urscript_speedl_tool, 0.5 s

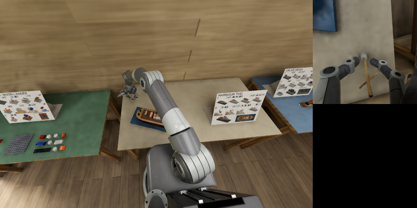R -247 871 689, -10 100 3, -97 -10 21, 26, tips 0 -26 176, 30 125 157, 0 24 178, -30 124 157. Base. Camera 926, 0 82 57, 100 0 0

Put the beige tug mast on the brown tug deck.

speedl(in_tool([0.002, -0.002, -0.001, 0.00, 0.00, 0.00]), a=5)
rq_move(214)
set_thumb([0.000, 0.006, 0.000])
set_index([0.000, 0.000, 0.000])
set_middle([0.000, -0.005, 0.000])
set_ring([0.000, 0.000, 0.000])
set_base([0.000, 0.000, 0.000])
